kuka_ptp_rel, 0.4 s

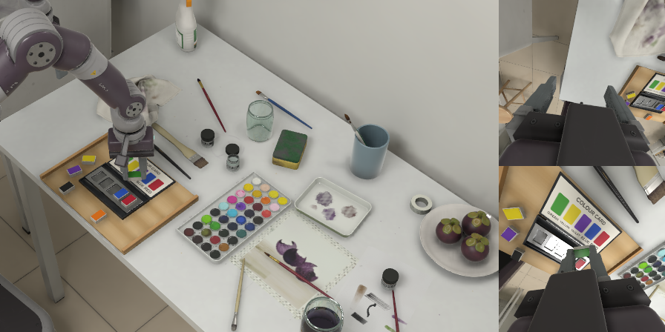R joints 20 27 16 107 -1 30 -63, 412 -317 61, 0 -1 -100, 69 -72 1, 29. L joints -21 24 22 79 0 55 21, 477 26 147, 0 0 -100, 0 -100 0, 94. Torso joints 596. Base. Camera -373 -1198 1385, 54 39 -74, 62 -78 4

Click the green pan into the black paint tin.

R: PTP_REL {A1 -8.98, A2 -6.18, A3 3.16, A4 8.33, A5 -0.38, A6 -5.14, A7 -20.93}
R: GRIP(0.0)
L: PTP_REL {A1 0.00, A2 0.06, A3 -0.02, A4 -0.06, A5 0.00, A6 0.03, A7 0.00}
